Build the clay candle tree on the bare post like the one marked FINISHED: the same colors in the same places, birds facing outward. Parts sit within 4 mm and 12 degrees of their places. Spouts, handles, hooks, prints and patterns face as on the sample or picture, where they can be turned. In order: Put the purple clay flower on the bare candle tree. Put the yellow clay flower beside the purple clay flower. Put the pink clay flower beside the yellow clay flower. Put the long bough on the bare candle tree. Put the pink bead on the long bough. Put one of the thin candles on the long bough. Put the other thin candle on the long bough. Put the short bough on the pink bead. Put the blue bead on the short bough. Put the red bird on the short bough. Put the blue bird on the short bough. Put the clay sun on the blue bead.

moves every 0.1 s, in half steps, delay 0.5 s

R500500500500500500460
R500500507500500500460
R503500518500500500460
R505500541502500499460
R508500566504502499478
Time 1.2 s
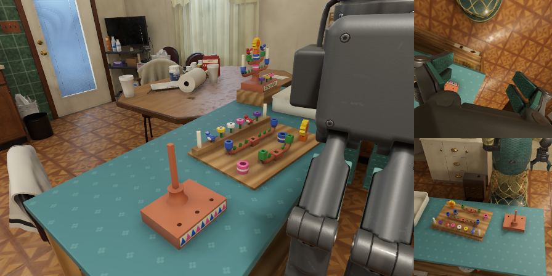C526 R525540287500600500443500418112e617436349

R509500587507502500500e529500536
R511500598512504499500e530500535
R511500603513504498500e530498528
R509500602516504498500e530496521
R509500602516506498500
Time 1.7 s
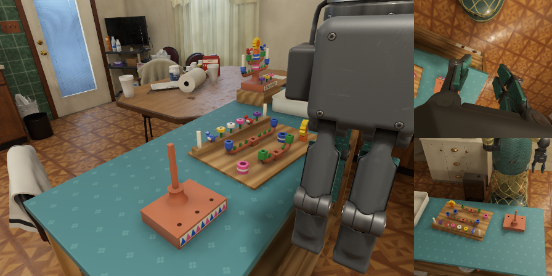C526 R526540293500600501443501418047e619436351

R511500603516506498500
R512498605516506498500e528496515
R511500603516504498500e524500517
R509500605516504498500e523500515
R511500603516506498500e522498514
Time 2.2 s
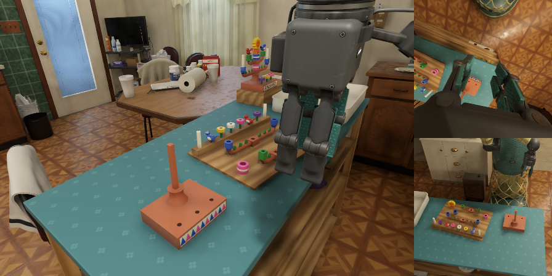C526 R529540319502599511441510420047e627436360

R511498603517506500500e521498512
R511498603517504500500e518498512
R511500603517504500500e515500511
R509500605516504501500e515502511
R508500600514504499500e514504512
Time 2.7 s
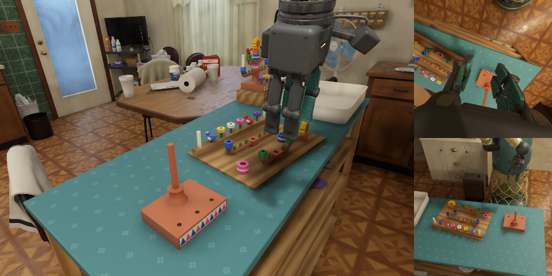C526 R532540350504597525437522426047e635435366

R510498596513504501500e511504515
R508498583510504500500e509504516
R506498567507502500500e509506516
R504500546
R501500529
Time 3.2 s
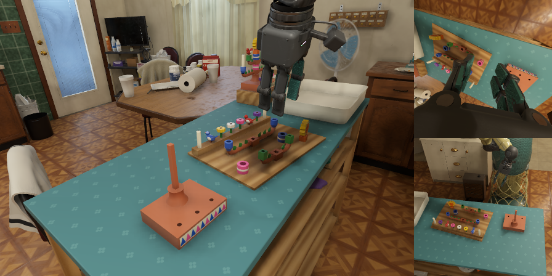C526 R535541376506593536434531431047e639436369

R499498513
hold
R500498500
R500500500
hold
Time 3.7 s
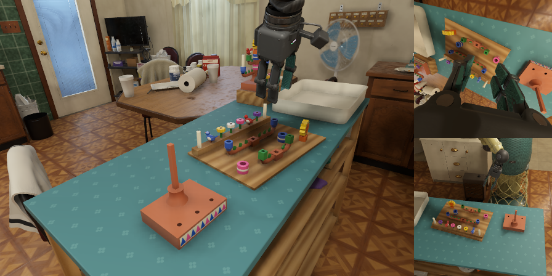C526 R537541394507591541433535434047e642438374

R500502507
R501504519500498500500
R506510543498492497500
R509514567493484493500e517530554
R509518580491476491500e524540571
R507518579490470490500e524544571
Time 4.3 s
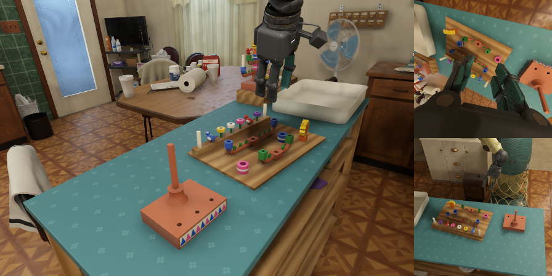C526 R537541395507591542433535435047e642438375

R505516573487466489500
R506514570487466489500
R508516573487466489500
R508518573489464491500e522550558
R507516571489464491500e523550555
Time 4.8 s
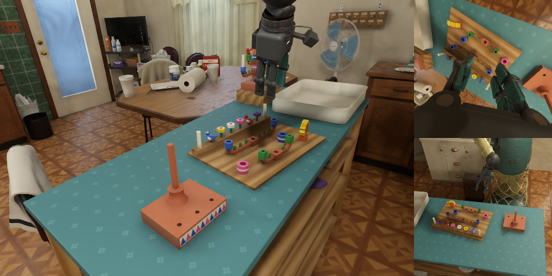C526 R539545413506593537447534422047e647446389

R507516571490464493500e519548550
R507514571490464493500e517546544
R509516570490464493500e514548544
R507516571489464495500e512548541
R507516571489464495500e510548537
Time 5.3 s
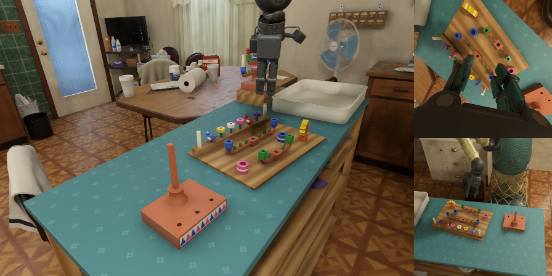C526 R541549432504596527479527406047e653459404

R507516571489462495500
R507516571490462497500
R506518570490464497500
R508522569490464497500
R506526570490462500500
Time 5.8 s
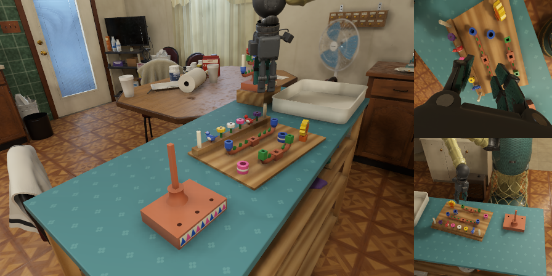C526 R543553450503598518510518402047e656469414

R506528567490462500500e493552527
R508534569490464500500e487556527
R508546576493468500500e480556524
R505560573496476501500e476554522
R506572563498488501500
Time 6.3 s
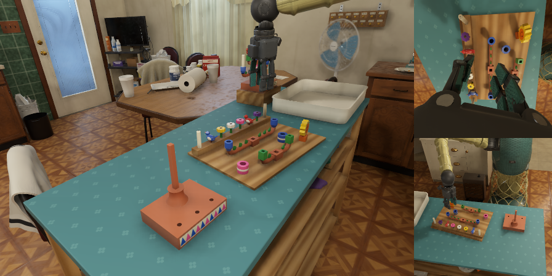C526 R545559471501600507546506412047e655484424

R504574544500496500500
R502566523
R500548507
R499530498
R500516497
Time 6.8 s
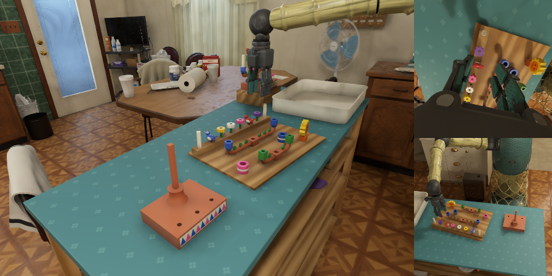C526 R547573490500600500567500426047e650499430

hold
hold
hold
hold
R499498498
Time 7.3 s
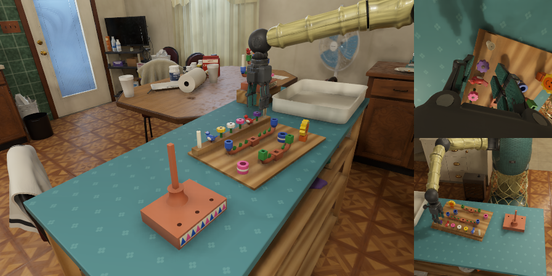C526 R548585493500600500567500426047e648504431

R498498497
hold
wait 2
R500510497
R499522496500498500500
R498532497e502520506
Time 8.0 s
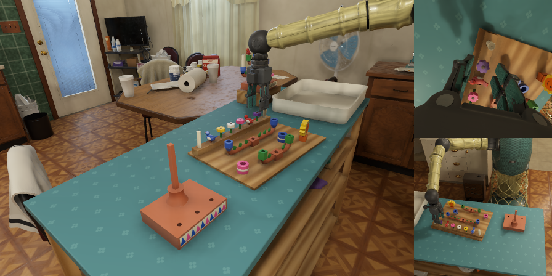C526 R547586493500600500567500426047e648504431

R499536498
R502530499
R502518499
hold
hold
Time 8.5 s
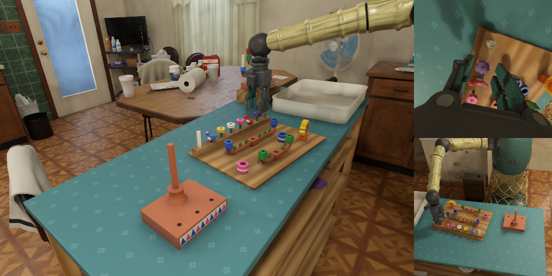C526 R547589493500600500568500426047e648504431

R499498498500500500477
hold
hold
hold
hold
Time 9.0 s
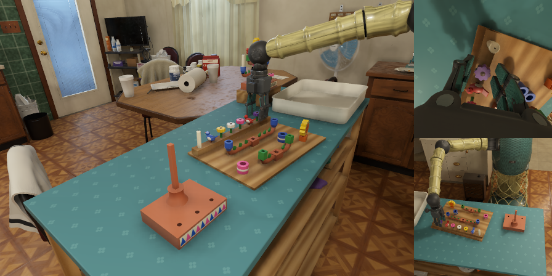C526 R547594493500600500568500426047e648508433

R499498498500500500495
hold
hold
hold
R500490497
R500480497
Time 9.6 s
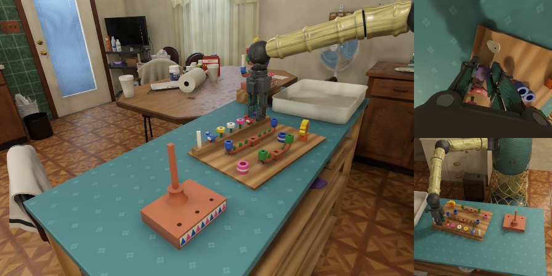C526 R547594493500600500568500426028e647508433

R499474498
R499470498
R499458496
R499442488
R493432463
R486434436e519462489
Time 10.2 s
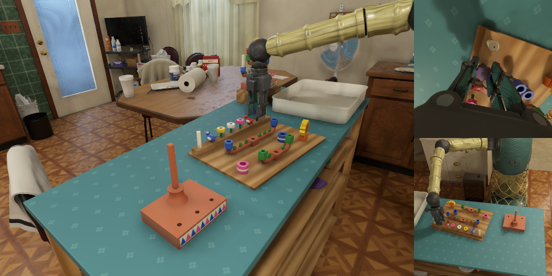C526 R547592493500600500568500426028e648507432

R481448415e519464489
R479466402e515466487
R478482398497498500500e511470487
R476488394e506472488
R474494393500498500500e501472487
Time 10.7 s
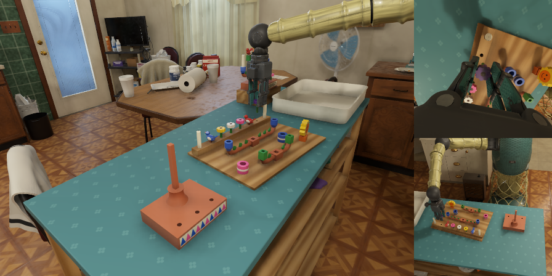C526 R546579488500600500568500426028e649501430

R476500392500498500500e495474486
R474500393e489476485
R474500393497498500500e484478485
R474500396e478478484
R469500396500498500500e473478483
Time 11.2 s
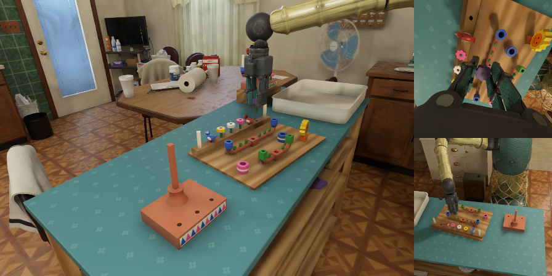C526 R539572459500600500568500427028e653490426

R467502396500496500500e466478480
R464502395e462480478
R463500398
R462500399497498500500
R457500400e447484471
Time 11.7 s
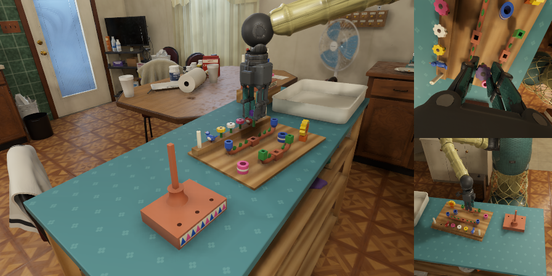C526 R533572433500600500570500428028e650484423

R453502401498498501500e443488469
R451502405500498500500e439488467
R447500405500498500500e436488462
R443500408e432490460
R438502411498498501500e430496457
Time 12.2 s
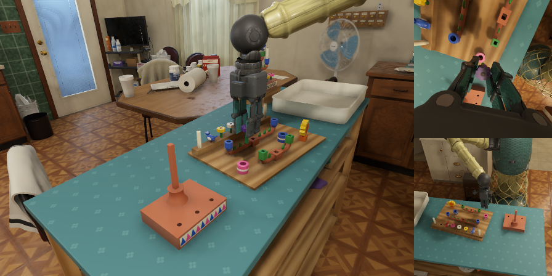C526 R523572406500600500571500430028e639478416

R434502415498496501500e428500455
R431502419e426504452
R425502421501498502500e424508449
R423508425e424514449
R428522431e426522452
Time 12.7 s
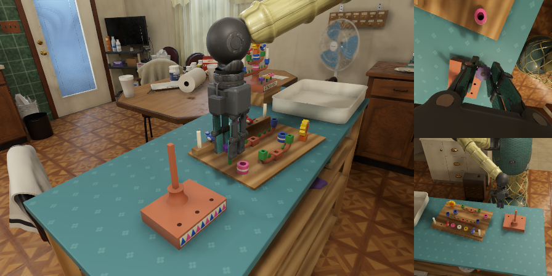C526 R507572378500600500572500431028e617474404

R436534442
R456546460
R476548478
R491538491
R497524500
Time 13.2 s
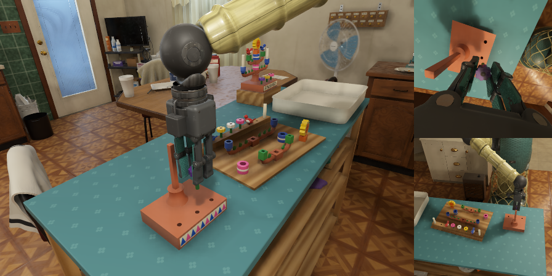C526 R489574359500600500574500432028e600477393

hold
hold
R500500500
hold
hold
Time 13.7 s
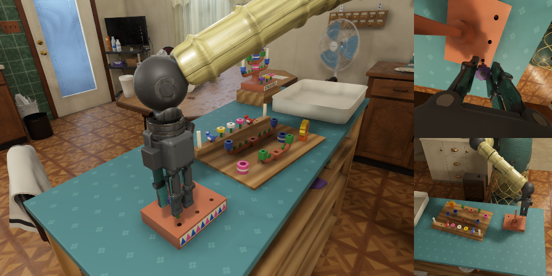C526 R481585352500600500574500432028e587483385

hold
hold
R503500500
hold
hold
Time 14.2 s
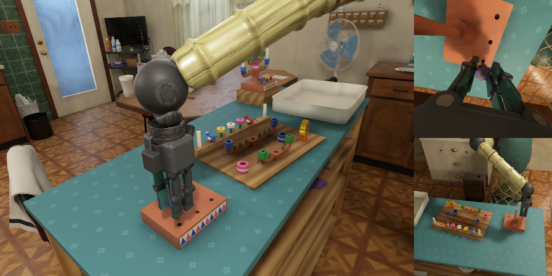C526 R480586352500600500574500432028e587483385

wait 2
R500504500
R500508500
R500512500
R500512500
R500510500
R500508500
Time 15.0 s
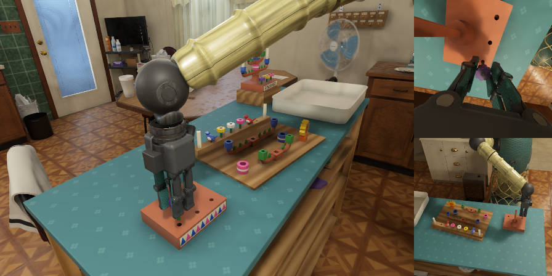C526 R481586352500600500574500432028e587483385

R500508500e499510508
R500510500e499512508
R500510500e498508504
R500510500e498504501
R500510500e498504501
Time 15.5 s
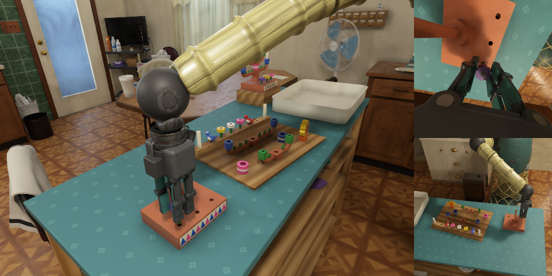C526 R481589352500600500574500432028e586484386

R502510499e497504500
R500510500e497504500
R500508500
R500510500
R500510500
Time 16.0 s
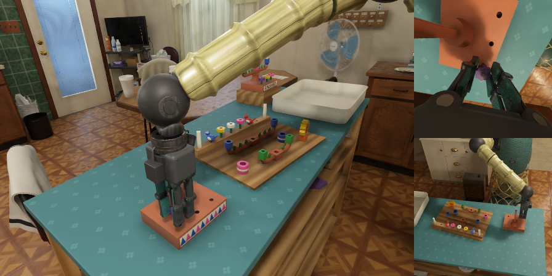C526 R481592352500600500574500432028e586487387

hold
hold
R499502498500500500516
hold
R500500500
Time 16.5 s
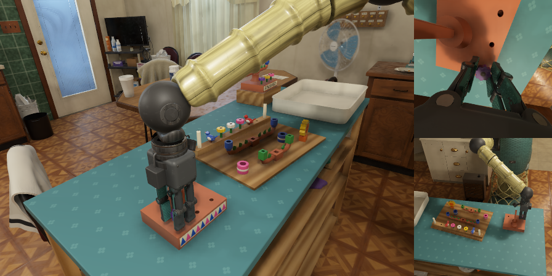C526 R481595352500600500574500432028e585487387

hold
R502496499
R502488499
R500474500
R500450500
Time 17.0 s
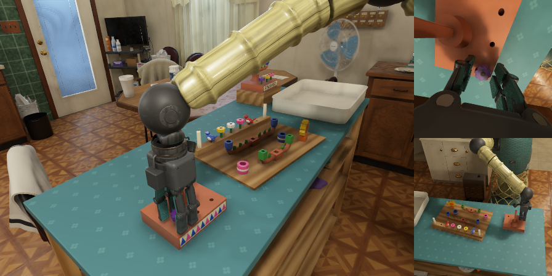C526 R481595352500600500574500432044e585488387

R500430500
R502410499e523466498
R500398500e525464497
R502394506e526464496
R502396513
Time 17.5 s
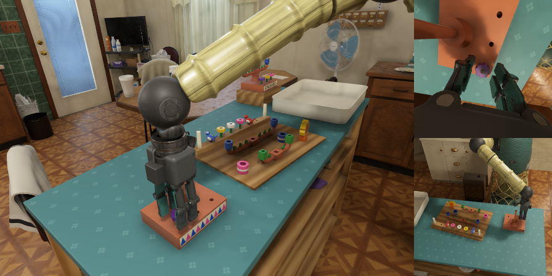C526 R481591352500600500574500432044e586486386

R510410537
R516426563
R522454585e543494536
R526478597e542508544
R527496602500502500500e538514546
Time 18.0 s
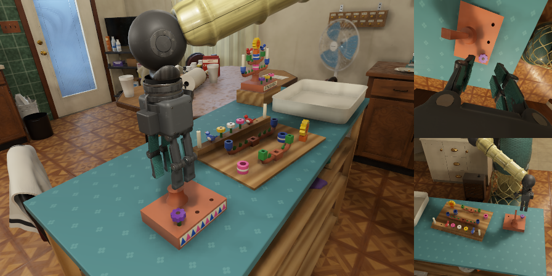C526 R481566353500600500574500432044e592477385

R527506602500504500503e536514543
R527516602e533518543
R527524602502504499500e529522541
R525526600e528524539
R525526600500504500500
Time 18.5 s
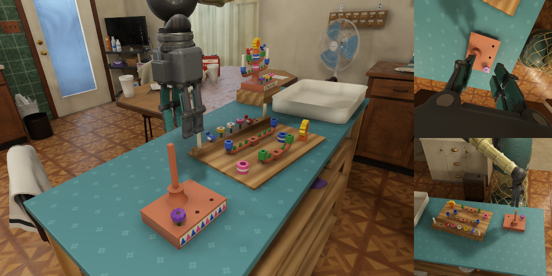C526 R487552376499600500573500432044e605474394

R525526600
R525528600500502500500
R524528598502504499500e523530532
R526526597
R527528599501504502500
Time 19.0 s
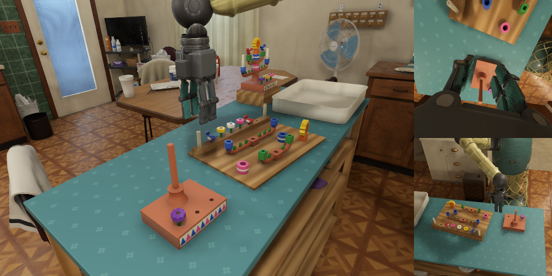C526 R494557401500600500571500430047e611478403

R526530597501504502500
R523534597e512536526
R522540592502502499500e509542526
R522550585
R521554574
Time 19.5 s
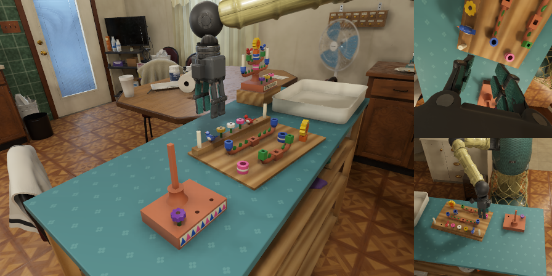C526 R502565430500600499569500428047e619487413

R512556548
R506552525
R501538509
R500522500
R500510497
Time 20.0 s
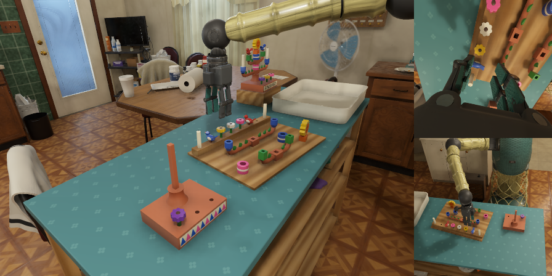C526 R508577454500600499568499426047e621498420

R500502497500502500500
hold
hold
hold
hold
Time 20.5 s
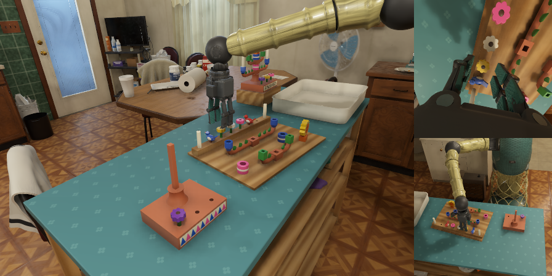C526 R509587458500600500568500426047e620502421

R499498498
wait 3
R500508497
R502520499500498500500e502514506
R500530500e503520508
R500532500
R499524498
R499514498
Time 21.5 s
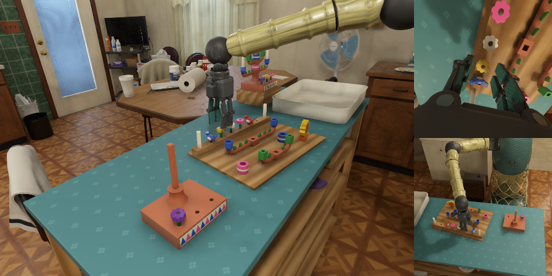C526 R509587458500600500567500426047e620502421

R500504500
hold
R502498499501500502478
hold
R499498498
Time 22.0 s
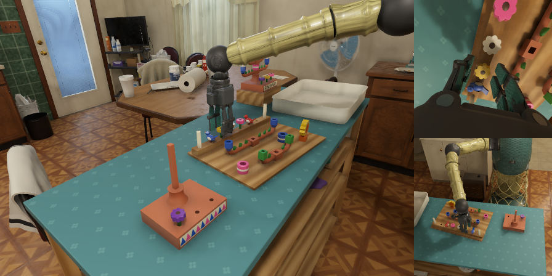C526 R509594458500600499568499426047e620505422

hold
hold
R500500500500500500495
hold
hold
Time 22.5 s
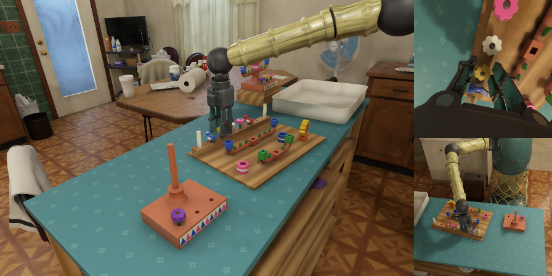C526 R509594458499600500568500426028e620505423

hold
R500490497
R500482497
R499472498
R499468498
R501454494
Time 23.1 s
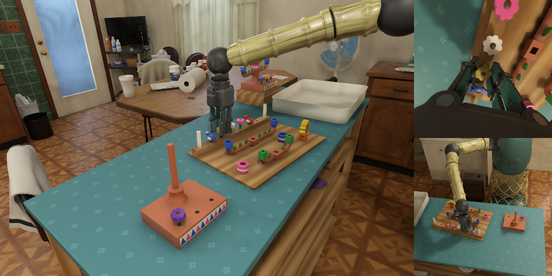C526 R509594458499600500568500426028e620506423

R503438488
R506428464e520462493
R510430436e527456493
R513450412499498498500e530454491
R514470396499496498500e526456488
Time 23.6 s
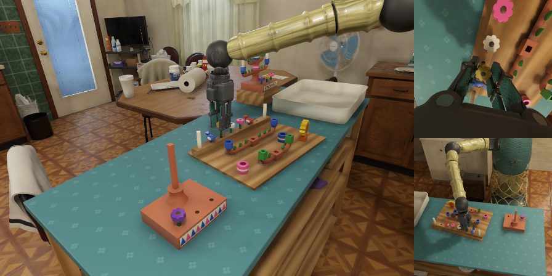C526 R509588458500600500568500426028e620503422

R514490389e523462488
R514498389499498498500e519468489
R512502387499496498500e511472487
R507502387e501472484
R500504387497496500500e490474480
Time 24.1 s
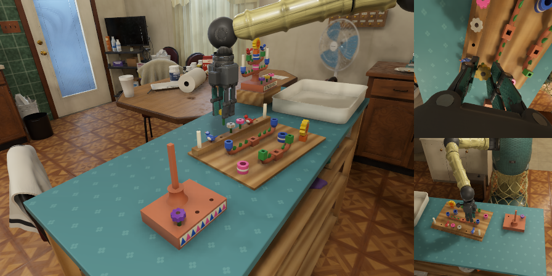C526 R511573443499600500568501427028e626492420

R492504387e481476477
R486506389499498498500e471480474
R479504389500496500500e461482469
R467504393500496500500e451486464
R458504397e441490459
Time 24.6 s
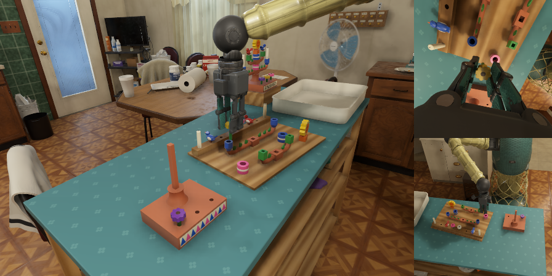C526 R514572413500600501570501429028e630483416

R445506404499498498500e431496456
R436506411498496501500e426502455
R434520419e424512456
R439534433498498501500e429520460
R458550456e444526474
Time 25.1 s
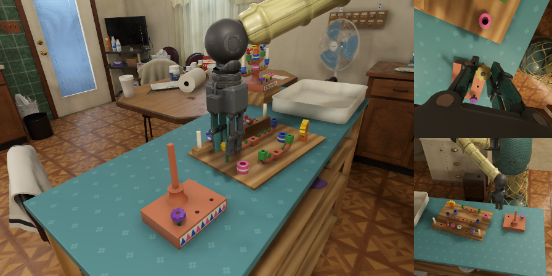C526 R507573381500600501572500431028e618477405

R476554478e465526489
R493542493e482520498
R499526498e492512503
hold
hold
